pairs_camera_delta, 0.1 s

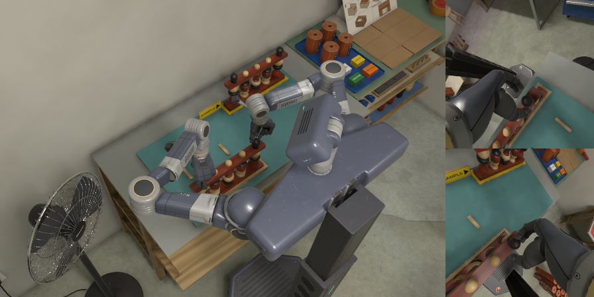R 129 -45 1734, -21 76 61, 55 -43 72, 34, tips 15 21 124, 24 71 126, 6 71 125, -10 40 66, -22 39 59. L -91 101 1618, -11 27 96, -27 -94 23, 44, tips 15 -17 124, 24 -77 125, 6 -76 126, -10 -41 65, -22 -39 58. Base. Camera 1650, 1 -57 -82

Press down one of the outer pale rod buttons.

R: position x=-8 y=+4 z=-5 rotation rx=+0.2 ry=-6.9 rz=-9.6 grip=-9 thumb thumb_x=+0 thumb_y=+4 thumb_z=+0 index index_x=+0 index_y=-6 index_z=+0 middle middle_x=+0 middle_y=-5 middle_z=+0 ring ring_x=+0 ring_y=+0 ring_z=+0 little little_x=+0 little_y=+0 little_z=+0 | L: position x=-6 y=+7 z=-14 rotation rx=+0.1 ry=-9.4 rz=-13.6 grip=+1 thumb thumb_x=+1 thumb_y=+0 thumb_z=+0 index index_x=+1 index_y=+0 index_z=+0 middle middle_x=+0 middle_y=+0 middle_z=+0 ring ring_x=+0 ring_y=+1 ring_z=+1 little little_x=+0 little_y=+0 little_z=+0
